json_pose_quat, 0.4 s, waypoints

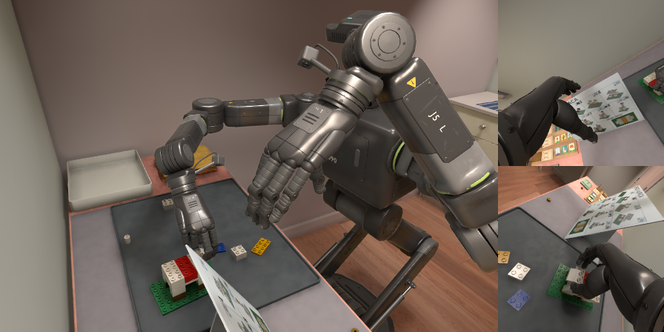R 543 0 111, -2 1 -100, 6 100 1, 39, tips 15 20 124, 24 74 126, 7 74 125, -10 41 61, -22 40 55. L 525 259 397, 0 0 -100, -100 0 0, 96, tips 15 12 123, 21 -106 124, 4 -106 125, -13 -107 122, -28 -104 102. Base. Camera 782 545 656, -48 -73 -48, -84 54 2
{"right": {"position": [0.543, 0.000, 0.111], "rotation": [0.012, -0.029, -0.999, -0.007], "gripper": 0.039, "thumb": [0.015, 0.020, 0.124], "index": [0.024, 0.074, 0.126], "middle": [0.007, 0.074, 0.125], "ring": [-0.010, 0.041, 0.061], "little": [-0.022, 0.040, 0.055]}, "left": {"position": [0.525, 0.259, 0.397], "rotation": [0.001, 0.706, -0.708, 0.001], "gripper": 0.096, "thumb": [0.015, 0.012, 0.123], "index": [0.021, -0.106, 0.124], "middle": [0.004, -0.106, 0.125], "ring": [-0.013, -0.107, 0.122], "little": [-0.028, -0.104, 0.102]}, "base": [0.000, 0.000, 0.000]}

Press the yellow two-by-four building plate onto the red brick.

{"right": {"position": [0.527, -0.002, 0.122], "rotation": [0.012, -0.062, -0.998, -0.007], "gripper": 0.040, "thumb": [0.015, 0.020, 0.125], "index": [0.024, 0.075, 0.126], "ring": [-0.010, 0.041, 0.065], "little": [-0.022, 0.040, 0.058]}, "left": {"position": [0.525, 0.259, 0.396], "rotation": [0.001, 0.707, -0.707, 0.000]}}
